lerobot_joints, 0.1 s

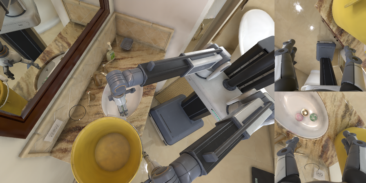R joints 0 104 224 0 -104 -89, 678 -176 1080, 0 0 -100, 3 100 0, 119, tips 0 -68 146, 12 68 147, -12 68 147. L joints 0 104 224 0 -104 90, 675 172 1084, -1 0 -100, 0 -100 0, 126, tips 0 75 145, 12 -74 147, -12 -74 147. Torso joints 661. Camera 746 45 1736, -26 -34 -90, -89 45 9
{"right_j1.pos": 0.5, "right_j2.pos": 103.9, "right_j3.pos": 224.1, "right_j4.pos": -0.2, "right_j5.pos": -103.7, "right_j6.pos": -88.9, "right_grip.pos": 95, "right_thumb_x.pos": 0.0, "right_thumb_y.pos": -68.3, "right_thumb_z.pos": 146.3, "right_index_x.pos": 11.5, "right_index_y.pos": 68.1, "right_index_z.pos": 147.3, "right_middle_x.pos": -11.5, "right_middle_y.pos": 68.1, "right_middle_z.pos": 147.3, "left_j1.pos": 0.2, "left_j2.pos": 104.2, "left_j3.pos": 224.4, "left_j4.pos": 0.0, "left_j5.pos": -104.5, "left_j6.pos": 89.6, "left_grip.pos": 100, "left_thumb_x.pos": 0.0, "left_thumb_y.pos": 75.2, "left_thumb_z.pos": 145.4, "left_index_x.pos": 11.5, "left_index_y.pos": -74.1, "left_index_z.pos": 146.5, "left_middle_x.pos": -11.5, "left_middle_y.pos": -74.1, "left_middle_z.pos": 146.5, "t1.pos": 661.3}

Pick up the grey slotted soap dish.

{"right_j1.pos": 2.2, "right_j2.pos": 104.4, "right_j3.pos": 198.9, "right_j4.pos": -2.2, "right_j5.pos": -103.1, "right_j6.pos": -84.0, "right_grip.pos": 88, "right_thumb_x.pos": 0.0, "right_thumb_y.pos": -66.3, "right_thumb_z.pos": 145.3, "right_index_x.pos": 11.5, "right_index_y.pos": 65.0, "right_index_z.pos": 146.3, "right_middle_x.pos": -11.5, "right_middle_y.pos": 65.0, "right_middle_z.pos": 146.3, "left_j1.pos": 0.4, "left_j2.pos": 106.4, "left_j3.pos": 208.6, "left_j4.pos": 0.2, "left_j5.pos": -108.7, "left_j6.pos": 88.4, "left_grip.pos": 100, "left_thumb_x.pos": 0.0, "left_thumb_y.pos": 75.2, "left_thumb_z.pos": 145.4, "left_index_x.pos": 11.5, "left_index_y.pos": -74.1, "left_index_z.pos": 146.5, "left_middle_x.pos": -11.5, "left_middle_y.pos": -74.1, "left_middle_z.pos": 146.5, "t1.pos": 661.3}
